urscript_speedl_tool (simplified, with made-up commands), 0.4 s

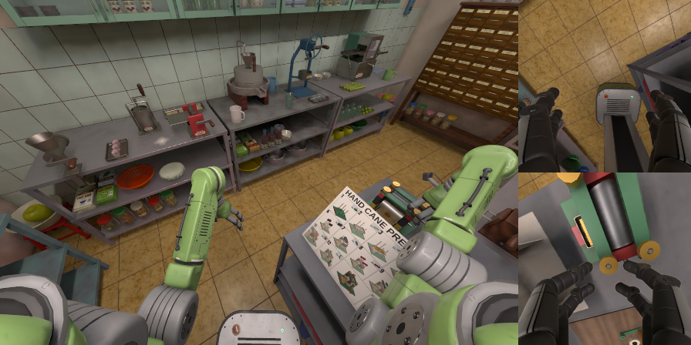R 559 540 303, 0 100 -1, 99 0 13, 43, tips 18 -24 146, 18 35 147, -18 24 146, -18 -24 147. L -145 625 323, 0 100 0, 100 0 -1, 126, tips 18 74 147, 18 -74 147, -18 -74 147, -18 74 147. Base. Camera 712, 0 72 69, 100 0 0

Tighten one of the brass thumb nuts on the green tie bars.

right: speedl(in_tool([0.004, 0.010, 0.000, 0.00, 0.00, 0.00]), a=5)
right: rq_move(180)
right: set_thumb([0.000, 0.000, 0.000])
right: set_index([0.000, -0.015, 0.000])
right: set_middle([0.000, 0.000, 0.000])
right: set_ring([0.000, 0.000, 0.000])
left: speedl(in_tool([0.000, 0.000, 0.000, 0.00, 0.00, 0.00]), a=5)
left: rq_move(0)
left: set_thumb([0.000, 0.000, 0.000])
left: set_index([0.000, 0.000, 0.000])
left: set_middle([0.000, 0.000, 0.000])
left: set_ring([0.000, 0.000, 0.000])
set_base([0.000, 0.000, 0.000])
